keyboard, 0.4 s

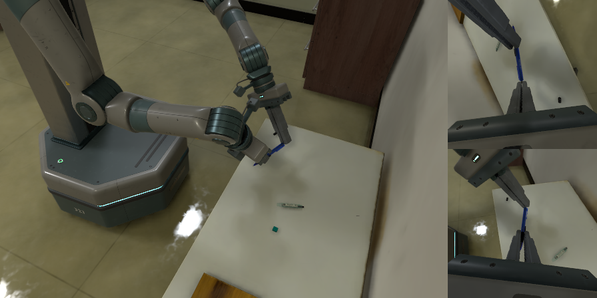R 122 676 640, 43 81 41, 69 0 -72, 10. L 200 683 721, 42 80 -44, -55 60 57, 2. Camera 748, 1 71 70, 100 -2 0

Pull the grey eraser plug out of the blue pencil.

R> x10 L> d6 w6 x2
